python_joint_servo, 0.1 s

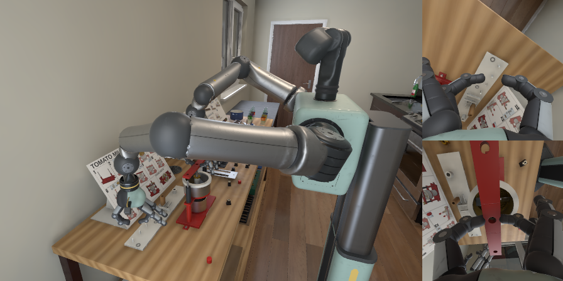R joints 120 9 -114 99 -67 27 0, 496 -7 219, -1 0 -100, -100 2 1, 22, tips 0 -21 128, 23 78 145, 0 18 130, -23 77 145. L joints 106 33 -123 79 -69 17 -18, 615 279 114, 0 1 -100, 90 44 0, 26, tips 0 24 129, 23 -103 129, 0 -20 130, -23 -102 129. Torso joints 812. Base. Camera 157 804 676, 30 -88 -36, -95 -33 1
right.servo_j([2.090, 0.162, -1.985, 1.729, -1.173, 0.464, -0.002])
right.gripper.move(0.022)
right.move_thumb(0.000, -0.021, 0.128)
right.move_index(0.023, 0.078, 0.145)
right.move_middle(0.000, 0.018, 0.130)
right.move_ring(-0.023, 0.077, 0.145)
left.servo_j([1.846, 0.573, -2.148, 1.384, -1.205, 0.293, -0.316])
left.gripper.move(0.026)
left.move_thumb(0.000, 0.024, 0.129)
left.move_index(0.023, -0.103, 0.129)
left.move_middle(0.000, -0.020, 0.130)
left.move_ring(-0.023, -0.102, 0.129)
torso.move(0.812)
base.move(0.000, 0.000, 0.000)

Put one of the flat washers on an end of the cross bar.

right.servo_j([2.081, 0.142, -1.985, 1.712, -1.165, 0.463, -0.012])
right.gripper.move(0.007)
right.move_thumb(0.000, -0.010, 0.123)
right.move_index(0.023, 0.079, 0.145)
right.move_middle(0.000, -0.001, 0.119)
right.move_ring(-0.023, 0.078, 0.145)
left.servo_j([1.815, 0.568, -2.135, 1.367, -1.198, 0.277, -0.250])
left.gripper.move(0.021)
left.move_thumb(0.000, 0.021, 0.128)
left.move_index(0.023, -0.099, 0.132)
left.move_middle(0.000, -0.015, 0.128)
left.move_ring(-0.023, -0.099, 0.131)
